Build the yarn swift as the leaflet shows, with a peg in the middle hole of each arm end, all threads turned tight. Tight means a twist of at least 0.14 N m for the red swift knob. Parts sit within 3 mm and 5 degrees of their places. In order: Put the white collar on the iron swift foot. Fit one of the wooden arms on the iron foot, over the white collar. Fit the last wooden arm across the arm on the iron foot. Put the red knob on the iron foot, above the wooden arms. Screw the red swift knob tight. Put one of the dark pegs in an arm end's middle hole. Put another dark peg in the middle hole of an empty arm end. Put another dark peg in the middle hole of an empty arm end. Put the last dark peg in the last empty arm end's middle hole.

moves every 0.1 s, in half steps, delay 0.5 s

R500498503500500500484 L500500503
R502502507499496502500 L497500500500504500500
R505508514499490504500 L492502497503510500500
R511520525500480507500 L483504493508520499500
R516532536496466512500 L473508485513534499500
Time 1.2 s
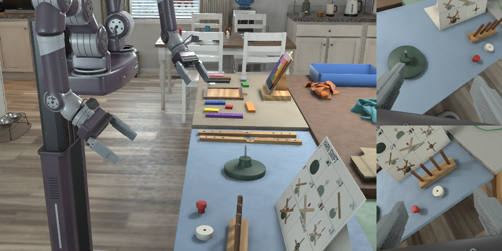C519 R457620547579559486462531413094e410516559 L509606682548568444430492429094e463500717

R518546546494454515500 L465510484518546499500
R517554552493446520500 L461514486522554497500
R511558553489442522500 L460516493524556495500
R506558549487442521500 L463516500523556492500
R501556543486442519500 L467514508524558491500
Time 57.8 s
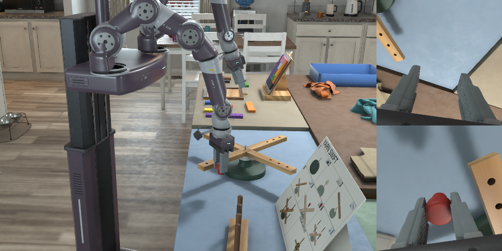C519 R531672629500600498448501586033e501551630 L557623733530595506480500598055e513504724

R553474593501444498500
R549480585501450498500
R543490574501458498500
R529506548500472500500
R512518521500488500500
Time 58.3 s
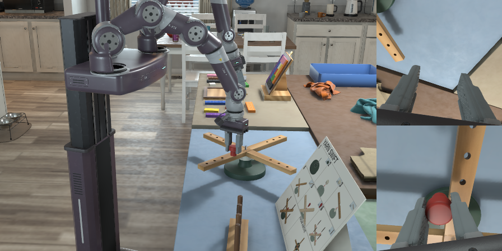C519 R545665653500600499412500548033e503552644 L557623733530595506480500598055e513504724

R501516506501496498500
hold
hold
hold
hold
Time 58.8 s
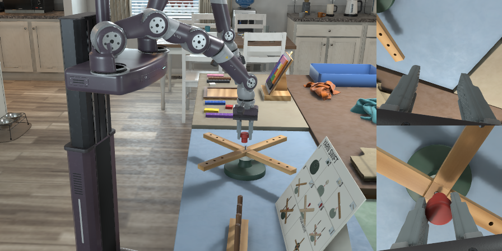C519 R555663672499600498401500513033e504563652 L557623733530595506480500598055e513504724

hold
R498498496
hold
R498496496
hold
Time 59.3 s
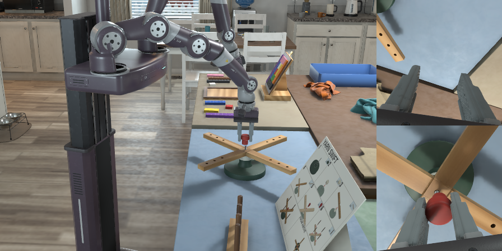C519 R555665672500600499401500512033e504564652 L557623733530595506480500598055e513504724

R498498499
hold
R498500499
R501500496
R501500496
R500500497
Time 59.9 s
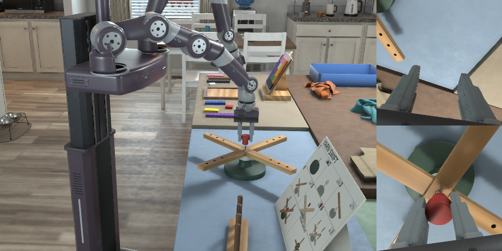C519 R556664671500600499401500512033e504564652 L557623733530595506480500598055e513504724

hold
hold
hold
hold
hold
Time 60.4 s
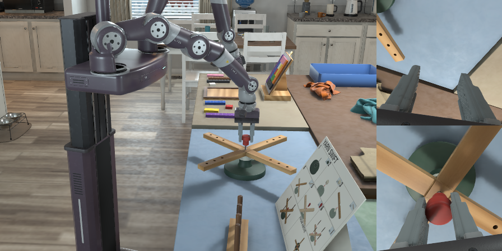C519 R556665671500600499401500512033e505565652 L557623733530595506480500598055e513504724

R497500498
R497504498
R497506498
R498506499
R498508499
R498512499
R498516499
R498520499
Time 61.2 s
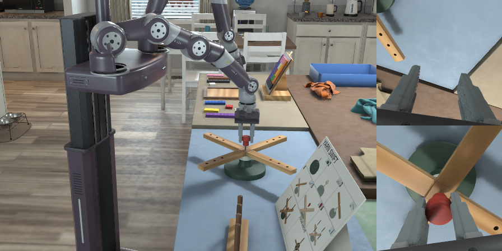C519 R556666671500600499401500512033e505566652 L557623733530595506480500598055e513504724

hold
hold
hold
R498514499
R496506499
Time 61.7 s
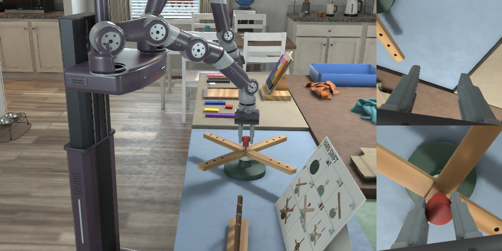C519 R556666671500600499401500512033e505568651 L556623733530595506480500598055e513504724

R497500500
R497496500
R497494500
R497494500
R497498500
R496502499
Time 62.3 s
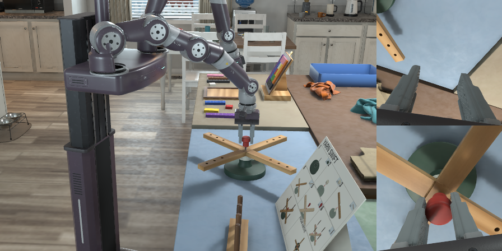C519 R556666671500600499401500512033e505567652 L557623733530595506480500598055e513504724

R498506499
R498508499
R497508498
R497506498
R497504498
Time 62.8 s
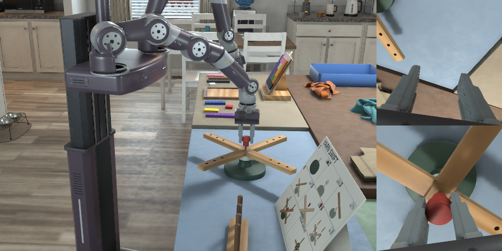C519 R556666672500600499401500512033e505567652 L557623733530595506480500598055e513504724

R496504499e506502502
hold
hold
hold
hold
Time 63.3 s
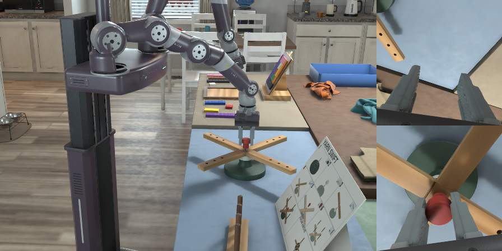C519 R556669671500600499401500512033e504569652 L557623733530595506480500598055e513504724

R497500500501544498500
R497500500503588500500
R497500500503610500500
R498500499501612498500
R498500499501612498500
R498500499501612498500
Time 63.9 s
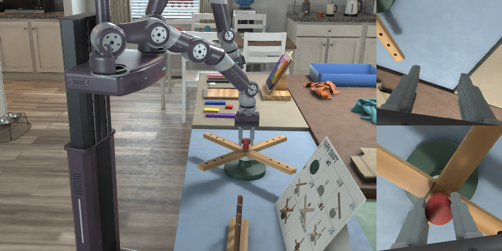C519 R556669671500600499401500515033e505568652 L557623733530595506480500598055e512504724

R500500497501612498500
R500500497501610498500
R500500497502612497500
R500500497502612497500
R501500496501612498500
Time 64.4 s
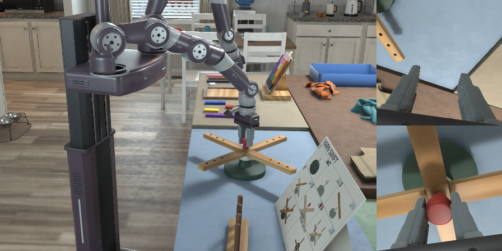C519 R556669672500600499456501590033e505568652 L557623733530595506480500598055e513504724

R499500494502612497500
R499500494502614497500
R499500494502612497500
R499500494502612497500
R498500493502612497500
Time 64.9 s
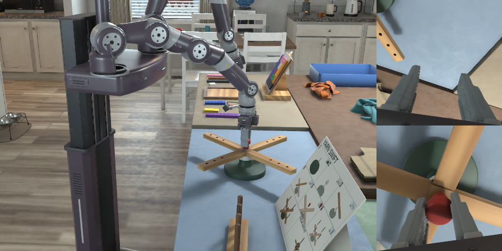C519 R556669672499600499551502586033e505569652 L557623733530595506480500598055e513504724

R498500493501612496500
R498500493500612497500
R496500492498614499500
R495500494498604499515
R495500494498568499500
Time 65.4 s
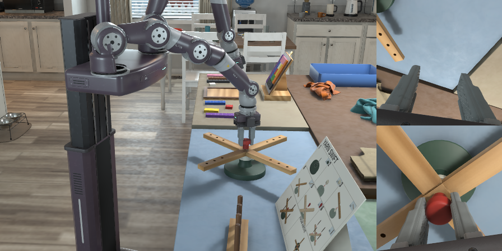C519 R556669672499600500600501503033e505569652 L557623733530595506480500598055e513504724

hold
hold
hold
hold
hold
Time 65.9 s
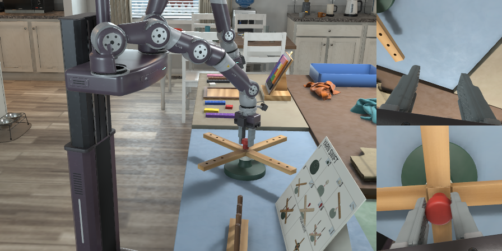C519 R556669672499600500561501421048e505569652 L557623733530595506480500598055e513504724

hold
R497498498
R497498498500494500500
R497498498500454500500
R498498499500412500500
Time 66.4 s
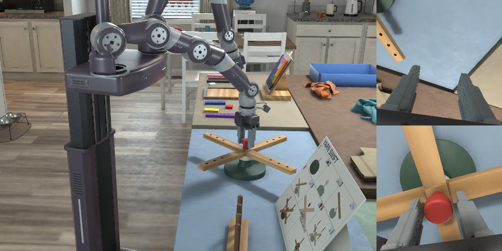C519 R556669672500600499557500418048e505568652 L557623733530595506480500598055e513504724

R498498499498390499500
R497498500498384499500
R496498499499384502500
R497496498499384502500
R497498498499384502500
R497498498500384500500e498508499
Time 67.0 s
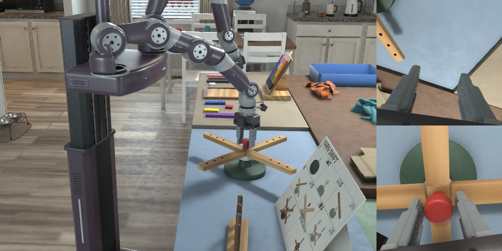C519 R556669671500600499585500447048e505568652 L557623733530595506480500598055e513504724

R498498499500384500500
R498498499499384502500
R496500499497386500500
R496496499500384500500
R497496498500384500500
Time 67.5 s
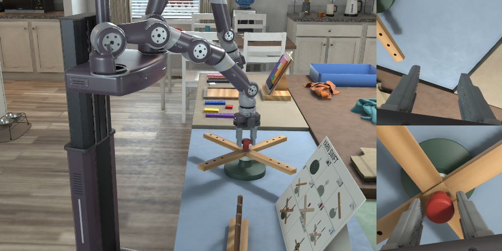C519 R556670671500600499588501547048e505568652 L557623733530595506480500598055e513504724

R497498498499386502500
R498498499497384500500
R498498499497384500500
R498498499500386500500
R496498499500384500500
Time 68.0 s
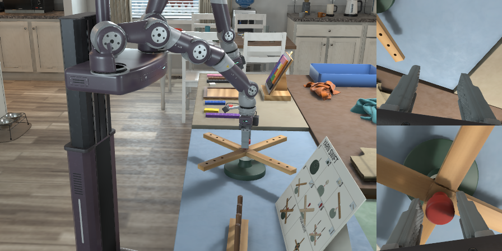C519 R556669671500600500504500600048e505568652 L557623733530595506480500598055e513504724

R496496499500384500500
R497496498497384500500
R498498499497384500500
R497500500499384502500
R496498499500386500500
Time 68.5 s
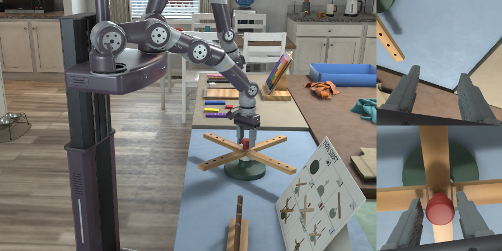C519 R556670671500600500416500554048e505568652 L557623733530595506480500598055e513504724

R497498498500384500500
R497498498500384500500
R498498499497386500500
R498496499498384499500
R498498499500392500500
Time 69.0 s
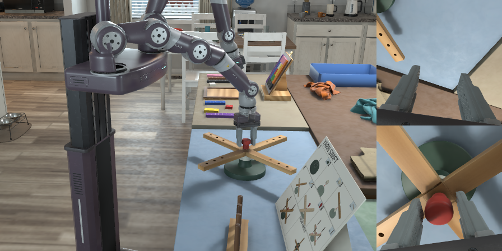C519 R556670672499600499410499455048e505568652 L557623733530595506480500598055e513504724

R497498498500430500500
R497498498500472500500
hold
R498498499500500500460
R497498500500500500460
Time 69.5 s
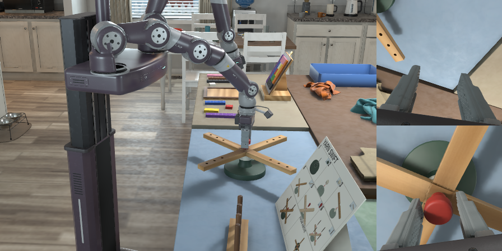C519 R556669671500600499492499400048e506568652 L557623733530595506480500598055e513504724

R497498500500500500460
R498496496500500500490
R498496496500500500490
R498496496500502500490
hold
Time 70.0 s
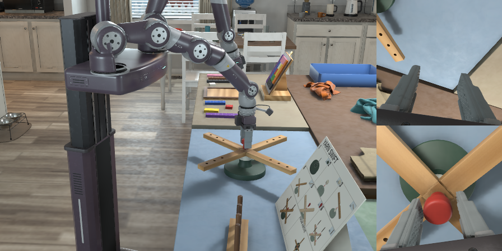C519 R556670672500600499514499401036e506568652 L557623733530595506480500598055e513504724

hold
hold
hold
R498496496500546500500
R498498496501592498500
R498498496501614498500
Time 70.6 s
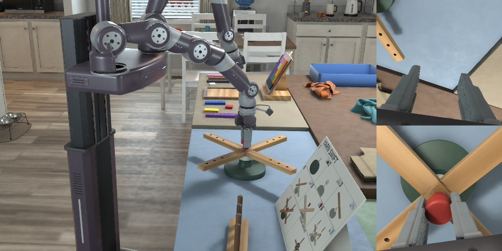C519 R556670672500600499514499401033e506568652 L557623733530595506480500598055e513504724

R498498496501616498500
R498498496501618498500
R498498496501618498500
R498498496502618497500
R498498496502616497500
R496498495502618497500
